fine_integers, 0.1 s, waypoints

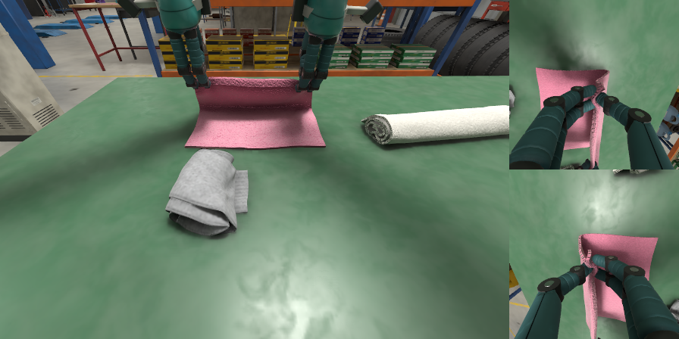R 589 -99 901, 20 3 -98, -98 -4 -20, 0, tips 0 -10 146, 12 5 147, -12 6 147. L 583 104 910, 20 -2 -98, 98 2 20, 0, tips 0 11 146, 12 -5 147, -12 -4 146. Base. Head 0 43. Camera 191 0 1038, 73 0 -68, 0 -100 0
58880,-9888,90134,-21512,20580,-1790,0,0,-999,14568,1152,521,14657,-1152,598,14653,58281,10375,91003,20868,21187,1893,0,0,1064,14569,1151,-481,14656,-1151,-438,14619,0,0,0,-3,7491

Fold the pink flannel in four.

58159,-9972,89668,-21478,20434,-1972,0,0,1456,13175,1151,-1343,13669,-1151,-1321,13647,57462,10347,90469,21433,21283,1199,0,0,-1372,13236,1151,1342,13653,-1152,1353,13698,2,2,-4,-3,7488
